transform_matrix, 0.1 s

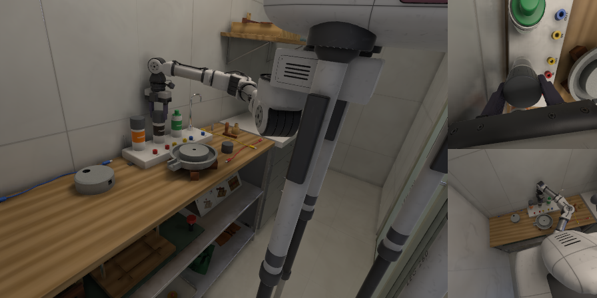R 842 -109 971, 0 0 -100, -96 -26 0, 58. Base. Camera 29 607 1325, 47 -77 -43, -82 -56 10
matrix: 0.262 -0.965 -0.001 0.842 -0.965 -0.262 0.001 -0.109 -0.001 0.001 -1.000 0.971; gripper: 0.058
base: 0.000 0.000 0.000

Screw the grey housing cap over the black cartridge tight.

matrix: 0.126 -0.992 -0.001 0.842 -0.992 -0.126 0.001 -0.109 -0.001 0.001 -1.000 0.971; gripper: 0.048
